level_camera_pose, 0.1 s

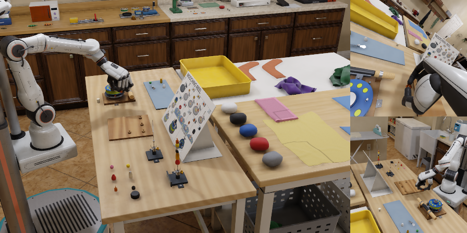R -314 893 1927, 2 100 -1, 98 -2 -22, 2, tips 24 50 154, 26 83 156, 9 63 89, -14 60 80, -31 59 73. Base. Camera 999, -1 48 88, 100 2 0
R421723732502600499598498478002t500500500i500500500m500500500r500500500l500500500 B500500500

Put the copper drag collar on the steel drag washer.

R416719744500600500597500477000t502515493i503487493l501499500
